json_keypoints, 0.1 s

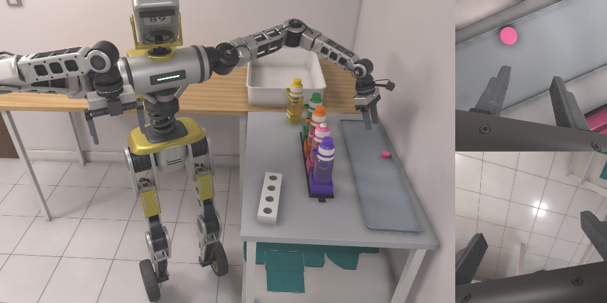R 348 -204 365, 0 0 -100, 0 100 0, 110. L 331 689 154, 33 15 -93, 42 -91 0, 47. Base. Camera 1237 -276 903, -75 32 -58, 40 92 -2
{"right": {"points": [348.0, -204.2, 485.0, 348.1, -269.0, 364.9, 348.2, -139.0, 365.1]}, "left": {"points": [291.5, 670.9, 265.4, 345.6, 658.7, 153.9, 317.2, 719.3, 153.6]}, "base": [0.0, 0.0, 0.000]}

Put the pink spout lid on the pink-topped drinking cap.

{"right": {"points": [348.1, -204.1, 484.9, 348.1, -269.0, 364.9, 348.2, -139.0, 364.9]}, "left": {"points": [308.0, 691.0, 221.8, 370.7, 697.1, 114.3, 329.9, 750.2, 114.3]}}
